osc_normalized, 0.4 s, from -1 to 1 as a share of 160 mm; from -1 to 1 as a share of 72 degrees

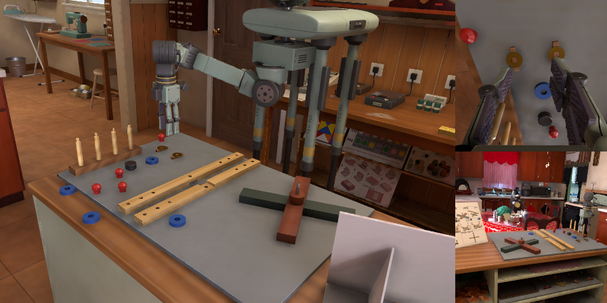R 668 -62 109, 0 0 -100, 6 100 0, 50. Base. Camera 1354 914 556, -64 -65 -41, -72 69 4

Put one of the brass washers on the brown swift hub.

[0.014, -0.179, -0.146, 0.000, 0.000, 0.000, 0.16, 0.000, 0.000, 0.000]
